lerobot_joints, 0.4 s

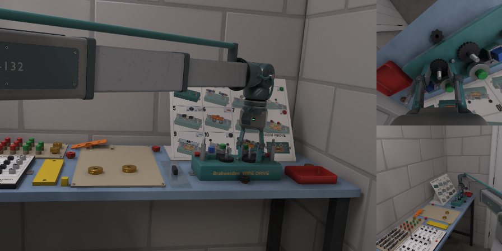R joints 52 89 211 212 0 -89 -23, 588 -698 54, 0 0 -100, 49 87 0, 38. Torso joints 679. Base. Camera -416 -306 331, 96 -20 -19, -19 -98 6
{"j1.pos": 52.4, "j2.pos": 88.6, "j3.pos": 211.0, "j4.pos": 211.6, "j5.pos": 0.2, "j6.pos": -88.8, "j7.pos": -22.8, "grip.pos": 40, "t1.pos": 679.0, "forward.pos": 0.0, "left.pos": 0.0, "turn_left.pos": 0.0}

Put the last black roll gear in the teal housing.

{"j1.pos": 52.4, "j2.pos": 88.6, "j3.pos": 211.0, "j4.pos": 211.6, "j5.pos": 0.2, "j6.pos": -88.7, "j7.pos": -22.3, "grip.pos": 55, "t1.pos": 678.9, "forward.pos": 0.0, "left.pos": 0.0, "turn_left.pos": 0.0}
